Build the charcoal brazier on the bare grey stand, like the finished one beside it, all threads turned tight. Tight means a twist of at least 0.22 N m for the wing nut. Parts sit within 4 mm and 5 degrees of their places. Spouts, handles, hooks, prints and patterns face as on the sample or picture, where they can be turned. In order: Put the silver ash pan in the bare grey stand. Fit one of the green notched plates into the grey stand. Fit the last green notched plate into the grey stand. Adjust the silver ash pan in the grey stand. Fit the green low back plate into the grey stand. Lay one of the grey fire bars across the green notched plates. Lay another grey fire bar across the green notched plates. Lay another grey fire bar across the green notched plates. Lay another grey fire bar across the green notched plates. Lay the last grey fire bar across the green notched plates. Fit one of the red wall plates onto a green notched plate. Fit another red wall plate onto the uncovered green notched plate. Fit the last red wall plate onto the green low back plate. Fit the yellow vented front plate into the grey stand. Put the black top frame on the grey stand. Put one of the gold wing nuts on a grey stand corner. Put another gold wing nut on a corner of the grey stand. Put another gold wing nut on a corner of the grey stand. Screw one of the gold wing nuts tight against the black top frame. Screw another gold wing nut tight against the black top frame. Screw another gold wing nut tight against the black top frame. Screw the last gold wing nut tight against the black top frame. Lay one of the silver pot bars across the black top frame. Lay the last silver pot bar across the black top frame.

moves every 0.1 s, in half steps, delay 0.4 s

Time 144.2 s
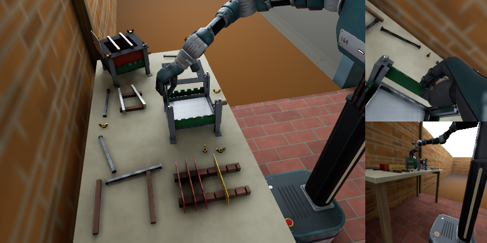C543 R477658455491600498402491484000t515542624i523553625m507554625r490543556l478542551e561593519

R502512498
R504504498
hold
hold
R500498498t504531483i497484492m499484490
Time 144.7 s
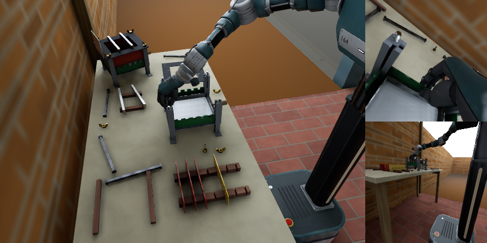C543 R477674455491600498402491484000t515542624i523553625m506554625r490543556l478542551e561600516

Rt501511496i499494498m500494497
R498496498t500499500i500501500m500501500
R498496498t500499500i499502500
Rt500499499i499502500m500502500
R500498498t500500499i500503500m500503500
Rt500495499i500506500m500506500r500499501l500499501
Rt500494500i501505500r500498504
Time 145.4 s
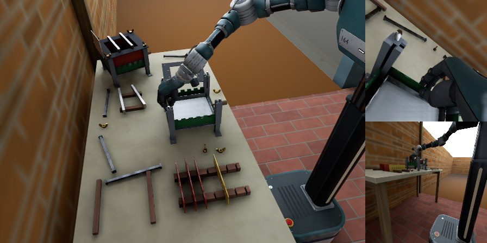C543 R477674454491600498402491484000t515540624i523554625m506554625r490543556l478542551e561600515

Rt501496500i501501500m500501500l501498505
R504490498t501494500i501505500m500505500r500499507l501499503
R504478498t500496500i500505500l501499506
R502472500r500500504
R502474498r500500502l501499504
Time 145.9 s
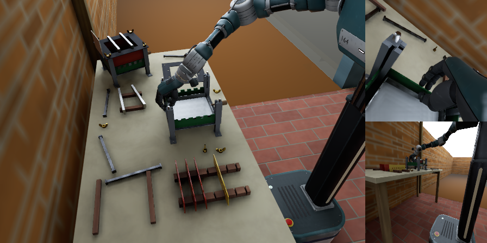C543 R476674454491600498402491484011t514534624i523560625m506560625r490542557l478541551e561600515

R502480498r500500502l500500502
Rl500500501
hold
hold
B501500500
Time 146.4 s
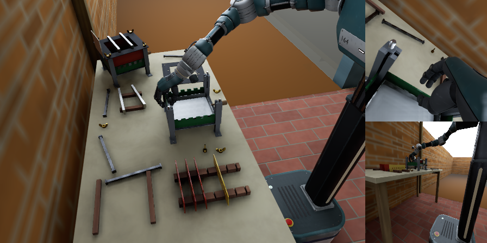C543 R477669454491600498402491484021t515529624i524565625m506565625r490541565l479539558e561598516

B505500500
B511500500
B518500500
B525500499
B531499499
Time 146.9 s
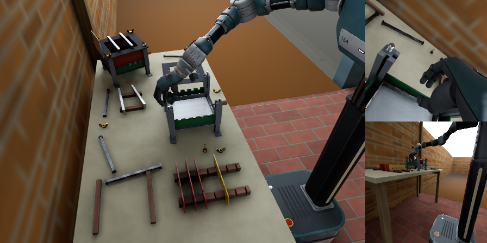C543 R476668454491600498402491484021t515529624i524565625m506565625r490541566l478539559e561598516

B537499499
B541499500
B545500500
B548500499
B550499499
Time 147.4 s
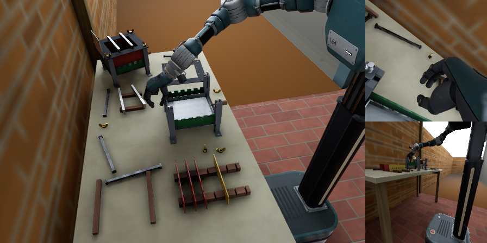C543 R464668453491600498402491485021t515529624i524565625m506565625r490541566l478539559e551598514

B551499499
B552499500
B551499499
B550499499
B547500499
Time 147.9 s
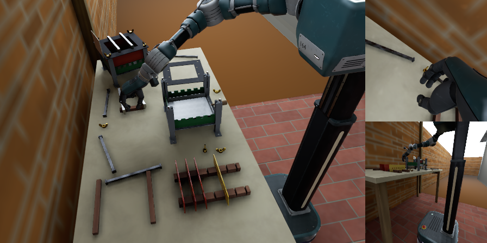C543 R439668449491600498402491485021t515529624i524565625m506565625r490541566l478539559e527598510

B544500499
B539500500
B535499500
B529499500
R504498498 B523500499
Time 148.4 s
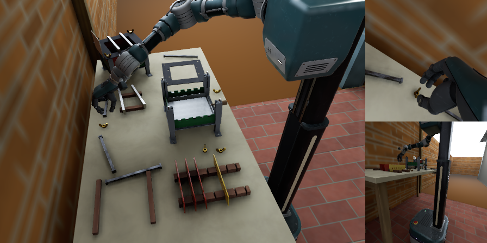C543 R413668445491600498402491485021t515529624i524565625m506565625r490541566l478539559e500598506

B516500499
B510500500
hold
hold
hold
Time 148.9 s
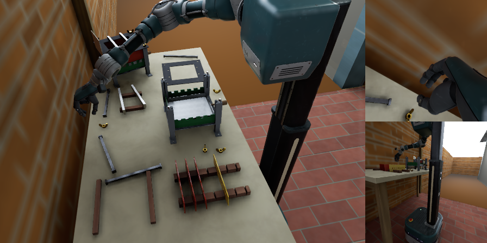C543 R397668442491600498401491485021t515529624i524565625m506565625r490541566l478539559e483598504

hold
hold
hold
hold
hold
